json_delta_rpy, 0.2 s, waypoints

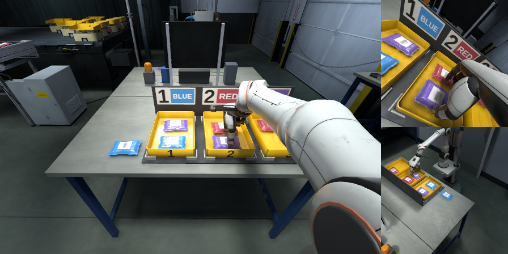R 598 -13 90, 1 -1 -100, 100 -3 1, 57, tips 21 13 176, 21 120 178, 9 62 105, -14 57 94, -30 55 85. Base. Head 0 38. Camera 27 156 568, 79 0 -61, 0 -100 0

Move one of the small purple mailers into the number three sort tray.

{"arm": {"position": {"x": -0.5, "y": 2.6, "z": -12.5}, "rotation": {"roll": 0.5, "pitch": 0.0, "yaw": 1.0}, "grip": 0.48, "thumb": {"thumb_x": 0.0, "thumb_y": -6.0, "thumb_z": 0.0}, "index": {"index_x": 0.0, "index_y": 6.0, "index_z": 0.0}, "middle": {"middle_x": 0.0, "middle_y": 0.0, "middle_z": -0.3}, "ring": {"ring_x": -0.1, "ring_y": 0.0, "ring_z": -0.5}, "little": {"little_x": 0.3, "little_y": 0.0, "little_z": 0.1}}, "base": {"forward": 0.1, "left": -0.1, "turn_left": 0.0}, "head": {"pan": 0.1, "tilt": 0.1}}
